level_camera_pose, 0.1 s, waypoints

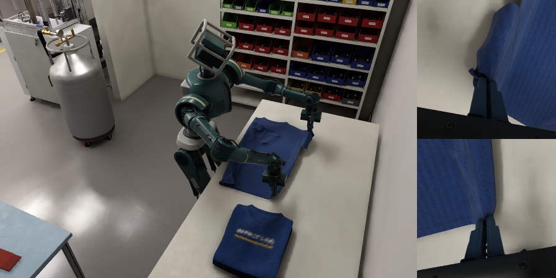R 295 1300 1171, 10 99 -4, 90 -11 -41, 4. L 564 1247 1612, 7 100 -4, -91 8 41, 3. Base. Camera 2156, -2 63 78, 100 3 0
R574825543510599496590489459004 L641812653507600496409508541003 B500500500

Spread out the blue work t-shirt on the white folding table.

R572824543512599494590487459002 L638810654501600499409502541001 B499500500
